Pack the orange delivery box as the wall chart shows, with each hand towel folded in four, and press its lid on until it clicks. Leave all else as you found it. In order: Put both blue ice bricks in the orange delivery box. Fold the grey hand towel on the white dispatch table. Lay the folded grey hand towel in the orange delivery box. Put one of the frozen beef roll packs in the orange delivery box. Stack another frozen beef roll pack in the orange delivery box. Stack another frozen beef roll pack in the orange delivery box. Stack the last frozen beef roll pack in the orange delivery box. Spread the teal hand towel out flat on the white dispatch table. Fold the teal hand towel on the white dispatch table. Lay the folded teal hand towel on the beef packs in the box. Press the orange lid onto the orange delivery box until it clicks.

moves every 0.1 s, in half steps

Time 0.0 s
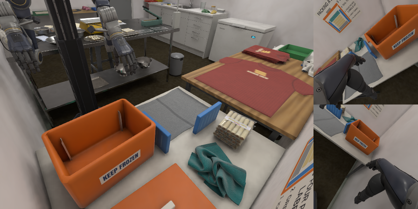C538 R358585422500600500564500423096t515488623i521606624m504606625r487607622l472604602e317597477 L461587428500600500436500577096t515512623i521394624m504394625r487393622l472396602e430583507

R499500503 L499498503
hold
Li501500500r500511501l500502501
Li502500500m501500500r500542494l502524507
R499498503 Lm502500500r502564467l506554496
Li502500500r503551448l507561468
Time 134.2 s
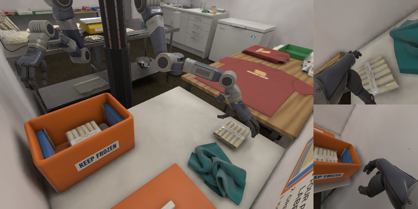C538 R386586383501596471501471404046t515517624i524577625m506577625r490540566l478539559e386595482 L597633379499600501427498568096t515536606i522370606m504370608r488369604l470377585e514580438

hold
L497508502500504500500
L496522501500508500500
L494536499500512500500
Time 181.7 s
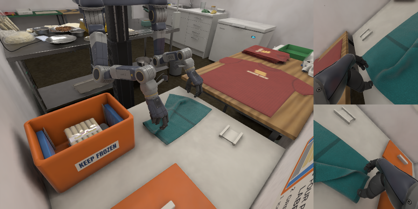C538 R505633386487598515566520428064t515507624i523586626m506587625r490540566l479539559e432602438 L560635451501600499433502575044t515482625i524424625m506424625r490460566l479461560e510619533

R499504503
R499510503
R498520501
R500526500
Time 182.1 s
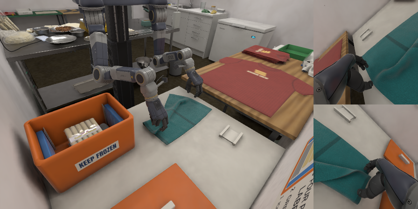C538 R505637386487598515566520428064t515507624i523586626m506587625r490540566l479539559e432602439 L560635451501600499433502575044t515482625i524424625m506424625r490460566l479461560e510619533

R499526503
R499524503
R498518501
R498510501
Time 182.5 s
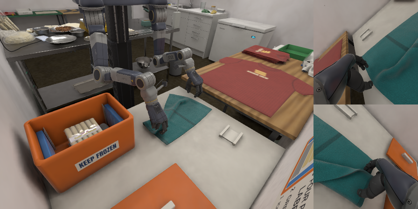C538 R505642386487598515567520428064t515507624i523586626m506587625r490540566l479539559e432604440 L560635451501600499433502575044t515482625i524424625m506424625r490460566l479461560e510619533

R498504501
hold
hold
Rt500505500i500498499m500495500
hold
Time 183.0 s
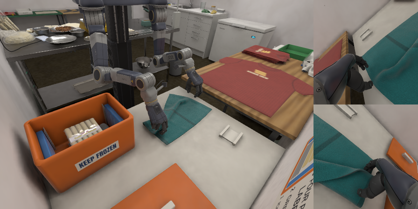C538 R505642386487598515566520428060t515509624i523585625m506584625r490540566l479539559e432604441 L560635451501600499433502575044t515482625i524424625m506424625r490460566l479461560e510619533

Rt500505500i500496500m500495500
Rt500504500i500495500m500495500
Rt500504500i500495500m500495500
Rt500504500i500495500m500495500
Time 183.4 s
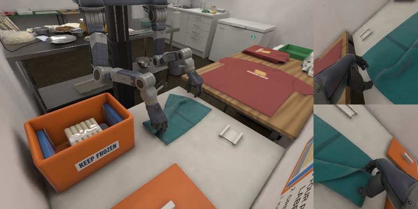C538 R505642386487598515566520428049t515514624i523580625m506578625r490540566l479539559e432604441 L560635451501600499433502575044t515482625i524424625m506424625r490460566l479461560e510619533

Rt500504500i500495500m500495500
Rt500504500i500495500m500495500
Rt500504500i500495500m500495500
Rt500504500i500495500m500495500
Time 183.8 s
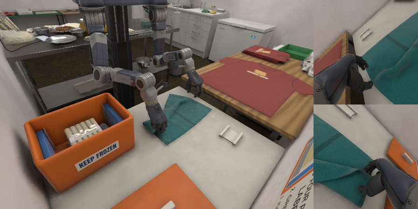C538 R505642386487598515566520428039t515519624i523574625m506572625r490540566l479539559e432604441 L560635451501600499433502575044t515482625i524424625m506424625r490460566l479461560e510619533

Rt500504500i500495500m500495500
Rt500504500i500495500m500495500
Rt500504500i500495500m500495500
Rt500504500i500495500m500495500
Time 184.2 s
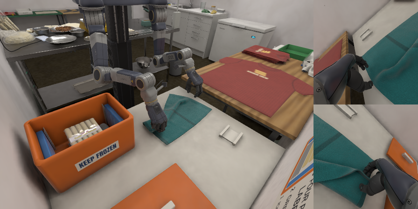C538 R505642386487598515566520428028t516524624i523567625m506566625r490540566l479539559e432604441 L560635451501600499433502575044t515482625i524424625m506424625r490460566l479461560e510619533

Rt500505500i500495500m500495500
Rt499505500i500495500m501495500
Rt499505500i500495500m501495500
Rt500505500i500495500m500495500
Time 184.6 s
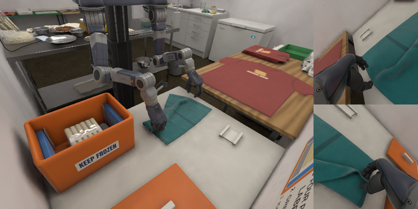C538 R505642386487598515566520428016t515529624i523561625m507559626r490540566l479539559e432604441 L560635451501600499433502575044t515482625i524424625m506424625r490460566l479461560e510619533

Rt500505500i500495500m500494500
Rt500505500i500495500m500494500
Rt500505500i500495500m500494500
Rt500505500i500495500m500494500
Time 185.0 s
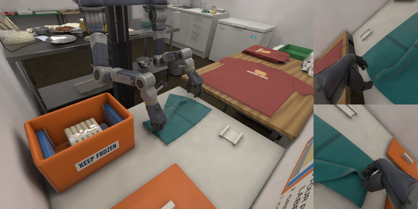C538 R505642386487598515566520428004t515535625i523555626m507552626r490540566l479539559e432604441 L560635451501600499433502575044t515482625i524424625m506424625r490460566l479461560e510619533

Rt500505500i500494500m500494500
Rt500506500i500494500
Rt500507500i500493499m500495499
Ri500495499m499496498
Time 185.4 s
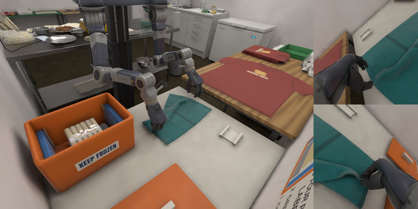C538 R505642386487598515566520428000t515536626i524550626m507551628r490540566l479539559e432604441 L560635451501600499433502575044t515482625i524424625m506424625r490460566l479461560e510619533

Rt501517494i498492497m498491495r500500498l500500499
Rt503528489i496487495m497485492r500500497l500500497
Rt504536483i494484493m498482489
Rr500500497
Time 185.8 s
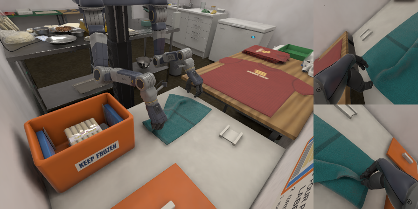C538 R505642386487598515566520428000t514537626i525547625m507550627r490540564l479539557e432604441 L560635451501600499433502575044t515482625i524424625m506424625r490460566l479461560e510619533

Rr500500497l501501498
Rr500500497l501501498
Rr500500497l501501498
Rr500500497l500500498
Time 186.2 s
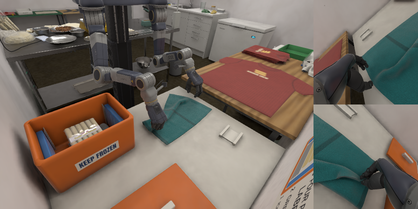C538 R505642386487598515566520428000t513537626i524546624m506550627r491540560l479540554e432604441 L560635451501600499433502575044t515482625i524424625m506424625r490460566l479461560e510619533

Rl500500498
Rr500501498l500500498e491492487
Rl500501498e481484474
R498498501r499501498e477478468
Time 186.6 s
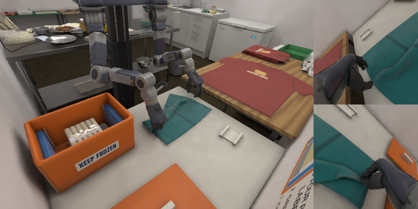C538 R505642386487598514567520428000t513537626i524546624m506550627r491541558l479541552e429602438 L560635451501600499433502575044t515482625i524424625m506424625r490460566l479461560e510619533

Rr499501499e478476466
Rl500501499e478474466
Rr500502499e480470465
Re481466467
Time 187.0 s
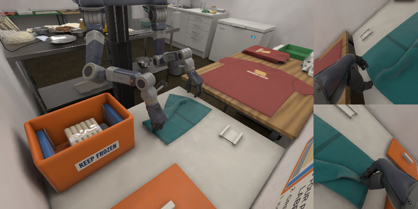C538 R505642386487598514566520428000t513537626i524546624m506550627r490542556l478542551e424597431 L560635451501600499433502575044t515482625i524424625m506424625r490460566l479461560e510619533

R499498503e483464466
Re485462467
Re488458467
Re493464474
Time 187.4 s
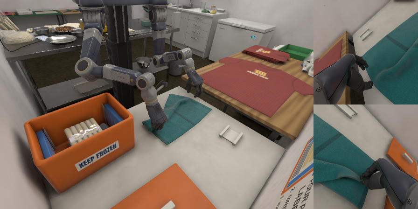C538 R505642386487598514566520428000t513537626i524546624m506550627r490543556l478542551e420588424 L560635451501600499433502575044t515482625i524424625m506424625r490460566l479461560e510619533

hold
hold
hold
R496494505
R494488509
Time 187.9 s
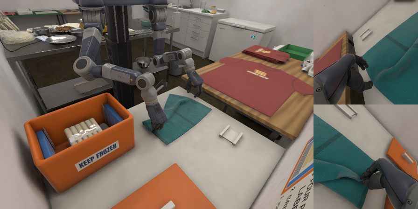C538 R505642386487598515566520428000t513537626i524546624m506550627r490543556l478542551e419586422 L560635451501600499433502575044t515482625i524424625m506424625r490460566l479461560e510619533

R488474515499500498500
R481462522496500498500
R474458529493500493500e459502503
R468458535489500490500
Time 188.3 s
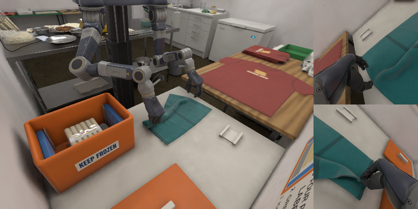C538 R501635390490599512567515427000t513537626i524546624m506550627r490543556l478542551e412587423 L560635451501600499433502575044t515482625i524424625m506424625r490460566l479461560e510619533

R461466542488500489500
R458476549488500489500
R456486550488502489500
R455494548488502489500e441532545
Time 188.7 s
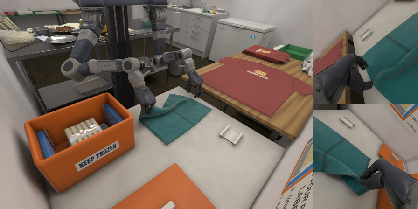C538 R493629400499600502567502426000t513537626i524546624m506550627r490543556l478542551e399594430 L560635451501600499433502575044t515482625i524424625m506424625r490460566l479461560e510619533

R455506548486500490500e441534555
R458516549486500490500e443538570
R458526549488500489500e444536582
R460532545488500489500e442528583
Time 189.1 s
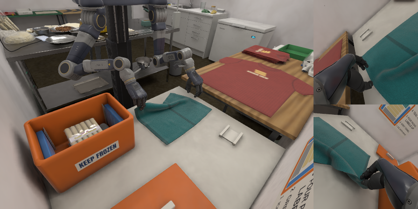C538 R484632410508599491566488426000t513537626i524546624m506550627r490543556l478542551e386602446 L560635451501600499433502575044t515482625i524424625m506424625r490460566l479461560e510619533

R464534540489502490500e448516574
R468536535490502492500
R475534531494500494500
R482530524
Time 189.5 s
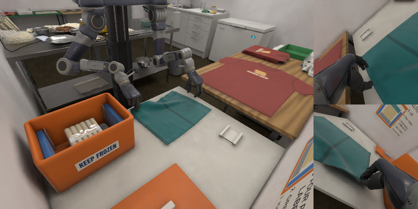C538 R477640417515598484565478427000t513537626i524546624m506550627r490543556l478542551e375603460 L560635451501600499433502575044t515482625i524424625m506424625r490460566l479461560e510619533

R488522515500500500500
R492514510t505534484i495488494m498483490e490490495
R494506506t504521491i499500500m500494495r500499502l500499501
Rt502495498i501517502m501514500r500499504l501499503
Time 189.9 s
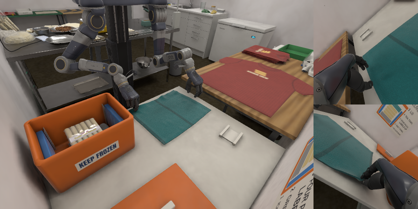C538 R475643419515598484565478427000t513538625i522548625m507550627r490542556l478542551e373602461 L560635451501600499433502575044t515482625i524424625m506424625r490460566l479461560e510619533

Rt502477500i502532501m500530499r500498508l501497506
Rt501470500i500530499m499528500l501498507
Rt500477500i499519499m499518499
Rt500491499i499508499m499508499r500500502
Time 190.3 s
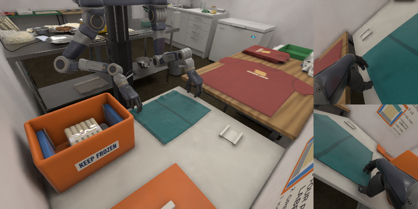C538 R475643419515598484565478427051t515513625i524580626m506579626r490540564l479539558e373602461 L560635451501600499433502575044t515482625i524424625m506424625r490460566l479461560e510619533

Ri500502500r500500502l500500501
Ri500501500m500501500l500500501
hold
hold
R499492503
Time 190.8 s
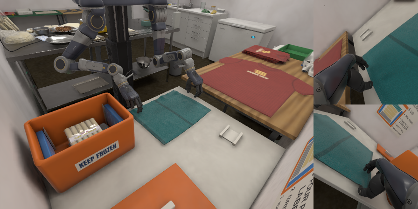C538 R475643419515598484565478427055t515512624i524582626m506582625r490540566l479539560e373602461 L560635451501600499433502575044t515482625i524424625m506424625r490460566l479461560e510619533

R498484504
R496468505
R498452504
R503442498
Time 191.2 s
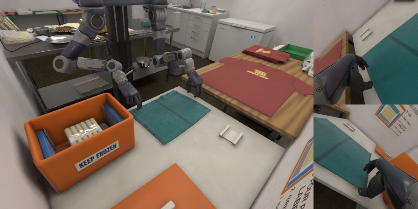C538 R475637420515598484565478427055t515512624i524582626m506582625r490540566l479539560e372601459 L560635451501600499433502575044t515482625i524424625m506424625r490460566l479461560e510619533

R511440491501500502500t500505500i500496500m500496500
R524452475506500506500t500506500i500495500m500495500
R539470460507500507500i500495500e561504436
R550486448507500507500t500507499m500497499r500500499l500500499e567494428
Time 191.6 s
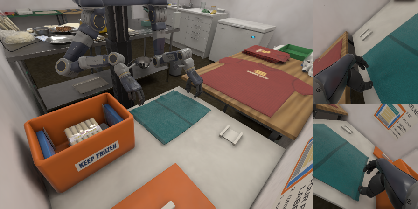C538 R480627414511599487565483426046t515517624i524577626m506577625r490540566l479539560e381601449 L560635451502600499433502575044t515482625i524424625m506424625r490460566l479461560e510619533

R556498442510500508500t500501500m500499500r500499500l501500500e569484426
R558508443510500508500l501500500e566478433
R555514445507500507500r500500501l500500501e561476444
R546520453506500506500e551478457
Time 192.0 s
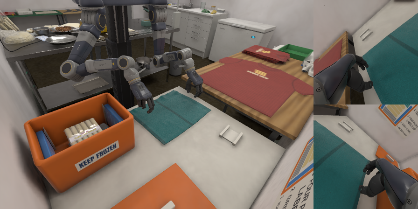C538 R492628402504600495566494425043t515518624i524576626m506576625r490540566l479539560e396597434 L560635451501600499433502575044t515482625i524424625m506424625r490460566l479461560e510619533

R537522462505500504500
R524516475504500502500
R511508488501500502500
R504504495
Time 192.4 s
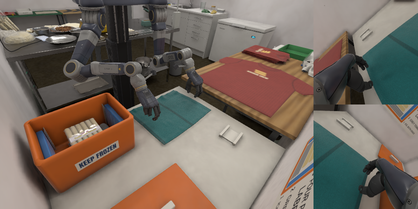C538 R498632396501600499567498425043t515518624i524576626m506576625r490540567l479539560e403594430 L560635451501600499433502575044t515482625i524424625m506424625r490460566l479461560e510619533

hold
hold
hold
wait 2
R498498504
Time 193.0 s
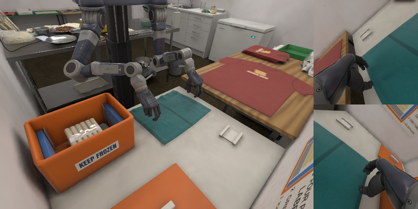C538 R498633395502600498566498425043t515518624i524576626m506576625r490540567l479539560e403594430 L560635451501600499433502575044t515482625i524424625m506424625r490460566l479461560e510619533

hold
R499500503
hold
hold
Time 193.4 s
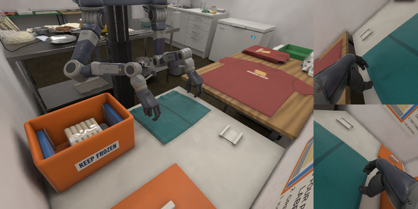C538 R498633395502600498566498425043t515518624i524576626m506576625r490540567l479539560e403594430 L560635451501600499433502575044t515482625i524424625m506424625r490460566l479461560e510619533

R496506501 L496506501
R493518500 L491514501
R487532499500498500500 L484526501
R484542498 L481536500500498500500
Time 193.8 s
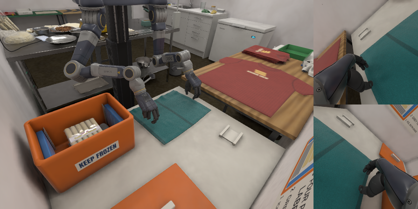C538 R496638395501600499567498426043t515518624i524576626m506576625r490540567l479539560e401596432 L558639451501600499433502574044t515482625i524424625m506424625r490460566l479461560e508619535

R487542499 L487536502
R493536500 L493532500
R498526501e499504503 L497522499
R498514501 L499512503
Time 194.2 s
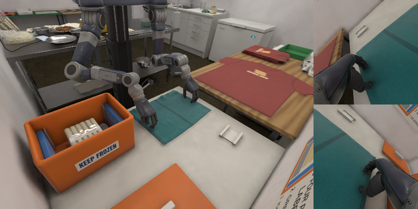C538 R495645394501600499567498426044t515518624i524576626m506576625r490540567l479539560e400599435 L556645450501600499433502574044t515483625i524424625m506424625r490460566l479461560e507620538

R498504501 L499504503
R499502503
Rt500504500i500495500m500496500 Lt500496500i500504500m500504500
Rm500495500 Lt500495500i500505500
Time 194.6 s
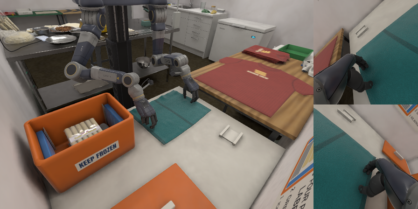C538 R495645395502600498567498426040t515519624i524574626m506574625r490540567l479539560e400599435 L556645450501600499433502574041t515481625i524425625m506426625r490460566l479461560e507620538

Ri500494500m500495500 Lm500505500
Rt500504500i500494500m500495500 Lt500495500i500505500m500505500
Ri500494500m500495500 Lt500495500i500505500m500505500
Rt500504500i500494500m500495500 Lt500495500m500505500
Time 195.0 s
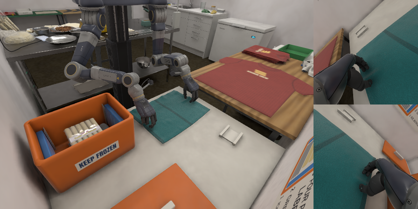C538 R495645395502600498567498426031t515522624i524568626m506568625r490540567l479539560e400599435 L556645450501600499433502574030t515477625i524431625m506432625r490460566l479461560e507620538

Rt500504500i500494500m500495500 Lt500494500i500505500m500505500
Rt500504500i500494500m500495500 Lt500494500i500505500m500505500
Rt500504500i500493500m500495500 Lt500494500i500505500m500505500
Rt500505500i500493500m500495500 Lt500494500i500505500m500505500
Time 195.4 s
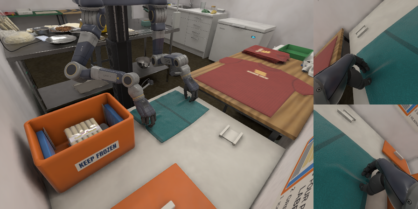C538 R495645395502600498567498426021t515525624i524561626m506563626r490540567l479539560e400599435 L556645450501600499433502574020t515471625i524436625m506437625r490460566l479461560e507620538

Rt500505500i500493499m500495500 Lt500494500i500505500m500505500
Rt500505500i500492499m500495500 Lt500494500i500506500m500505500
Rt500505500i500493500m500494500 Lt500494500i500506500m500505500
Rt500505500i500494500m500494500 Lt501493500i500506500m500505500
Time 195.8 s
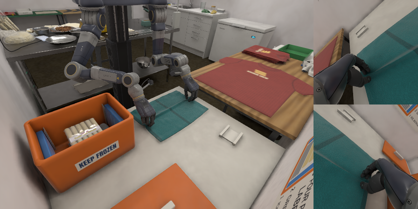C538 R495645394502600498567498426010t515530625i524553626m506556626r490540567l479539560e400599435 L556645450501600499433502574009t514466625i524442626m506443626r490460566l479461560e507620538

Rt500506500i499493499m500494500 Lt501492499i500507500m500506500
Rt500507499i499494498m500494499 Lt501491499i500507500m500506500
Rt500508500m500493499 Lt500495498i499508498m500507499
Rt500503499m500493499 Lt500495499i499508498m500508499
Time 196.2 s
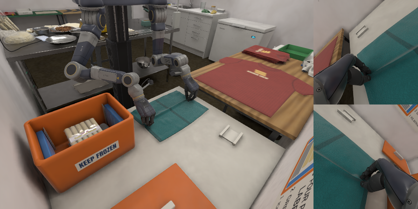C538 R495645395502600498567498426003t515532626i524548625m507552627r490540567l479539560e400599435 L556645450502600498433502574002t514466626i524450626m507448626r490460566l479461560e507620538

Rt501514496i498495498m499493496r500500498l500500499 Lt501488497i498506498m499505497
Rt502526490i496489495m498488492r500500497l501500497 Lt502476492i497508497m499508495r500500498l500499498
Rt504535485i495485493m498484490 Lt504465486i495514494m498513492r500500497l501500497
Rr500500497l501501497 Lt505464483i495516492m498515491l501500497
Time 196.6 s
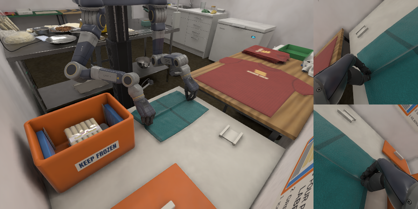C538 R495645395502600498567498426000t515536624i523547625m505547624r490540564l479539557e400599435 L556645450501600499433502574000t514463626i524451625m507448626r490460564l479461557e507620538

Rt504531486m500489494r500500497l501500497 Li495515493r500500497l501499497
Rr500500497 Lr500500497l501500498
Ri496485493r500500497l500500498 Lt504465484l500500498
Rr500500497l500500498 Lr500500497l500500498
